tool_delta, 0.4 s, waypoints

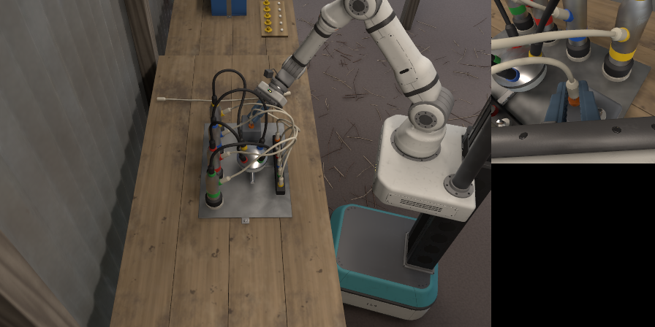R 28 1106 1111, -63 54 -56, -65 2 76, 14. Base. Camera 2057, 0 77 63, 100 0 0

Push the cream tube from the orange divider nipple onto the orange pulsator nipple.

R481500512500500500486 B500500500
